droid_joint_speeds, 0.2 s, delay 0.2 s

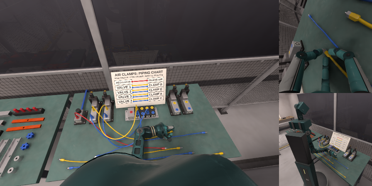R joints 41 0 74 -98 -71 -73, 209 -390 20, -28 -74 -62, 21 58 -79, 19, tips 0 -18 153, 16 9 152, -15 9 153. Torso joints 770. Base. Head -34 51. Camera 93 -41 809, 52 -35 -78, -56 -83 0

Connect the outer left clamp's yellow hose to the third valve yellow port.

[0.00, 0.00, 0.00, 0.00, 0.00, 0.00, 0.94, 0.000, 0.012, 0.000, 0.005, 0.004, 0.001, -0.001, 0.005, 0.000, 0.000, 0.000, 0.000, 0.00, 0.00, 0.00]
